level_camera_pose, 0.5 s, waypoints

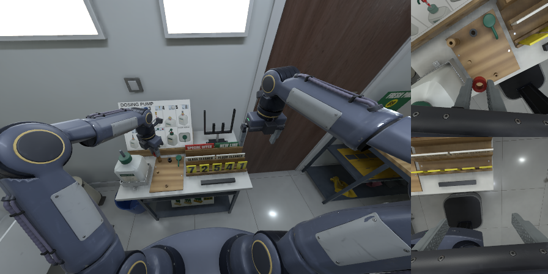R 191 373 347, 0 100 0, 99 0 11, 110. L -251 545 428, 0 100 0, 87 0 -50, 24. Base. Camera 1552, 0 71 70, 100 0 0
R548593337500600500599500511110 L437636357500600500587500450024 B500500500

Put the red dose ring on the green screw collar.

L400618352500600500587500450019
